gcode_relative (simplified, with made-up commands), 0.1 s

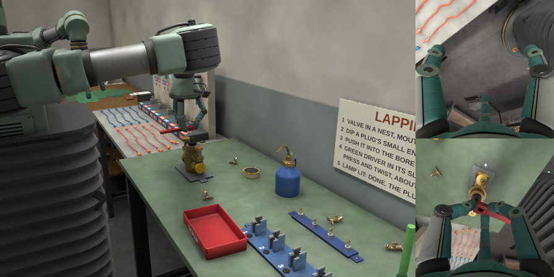R 478 -14 161, 1 0 -100, -98 19 -1, 20, tips 0 -25 146, 12 7 146, -13 8 146. L 247 410 221, 0 0 -100, 0 -100 0, 142, tips 0 82 147, 71 -41 147, -71 -41 147. Base. Camera 104 -958 468, 40 86 -32, 90 -43 -3

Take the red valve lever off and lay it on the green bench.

T1 G91 G1 X-15.1 Y-12.4 Z-14.1 A0.0 B0.5 C-5.9 S4.6
